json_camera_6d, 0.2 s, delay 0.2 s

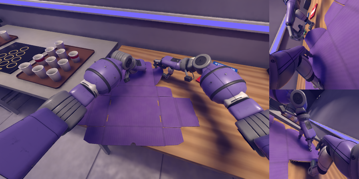R 137 -98 650, -34 37 87, -69 -72 4, 25, tips 16 20 105, 16 78 108, 6 44 74, -10 40 66. L 10 -105 700, -20 17 97, -93 27 -24, 70, tips 14 11 123, 16 -105 124, 6 -44 74, -10 -40 66. Base. Head 0 49. Camera 474, 0 -65 -76
{"right": {"position": [0.137, -0.098, 0.650], "rotation": [-0.637, 0.588, -0.499, -0.693, -0.720, 0.037], "gripper": 0.025, "thumb": [0.016, 0.020, 0.105], "index": [0.016, 0.078, 0.108], "middle": [0.006, 0.044, 0.074], "ring": [-0.010, 0.040, 0.066]}, "left": {"position": [0.010, -0.105, 0.700], "rotation": [0.301, 0.948, -0.105, -0.933, 0.270, -0.236], "gripper": 0.070, "thumb": [0.014, 0.011, 0.123], "index": [0.016, -0.105, 0.124], "middle": [0.006, -0.044, 0.074], "ring": [-0.010, -0.040, 0.066]}, "base": [0.000, 0.000, 0.000], "head": [0.001, 0.860]}

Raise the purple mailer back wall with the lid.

{"right": {"position": [0.155, -0.076, 0.671], "rotation": [-0.635, 0.586, -0.504, -0.720, -0.684, 0.113], "gripper": 0.029, "thumb": [0.016, 0.017, 0.107], "index": [0.016, 0.078, 0.108], "middle": [0.006, 0.044, 0.074], "ring": [-0.010, 0.041, 0.066]}, "left": {"position": [0.003, -0.083, 0.654], "rotation": [0.255, 0.963, -0.091, -0.953, 0.234, -0.193], "gripper": 0.058, "thumb": [0.022, 0.002, 0.126], "index": [0.018, -0.106, 0.124], "middle": [0.006, -0.044, 0.075], "ring": [-0.010, -0.040, 0.066]}, "base": [0.000, 0.000, 0.000], "head": [0.003, 0.860]}
